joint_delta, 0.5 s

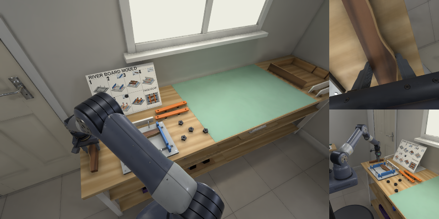R joints -31 65 60 0 56 39, 558 295 797, 0 0 -100, 15 99 0, 49. Torso joints 496. Base. Camera 15 120 1524, 64 -30 -71, -42 -91 0

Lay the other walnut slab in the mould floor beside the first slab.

R505458522499522520490 B500500500
